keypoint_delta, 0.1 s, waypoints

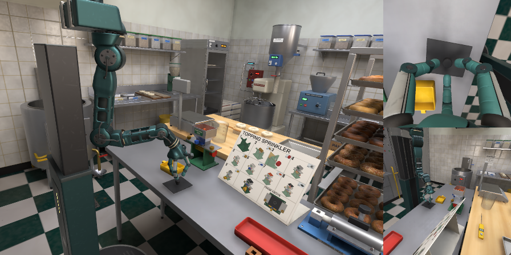R -31 568 933, 9 99 -10, -94 5 -34, 36, tips 0 -26 152, 23 13 152, -23 13 152. Base. Camera 634, 2 32 95, 100 -6 0

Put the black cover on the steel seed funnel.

R500504500500500500500500500t500500500i500500500m500500500 B500500500
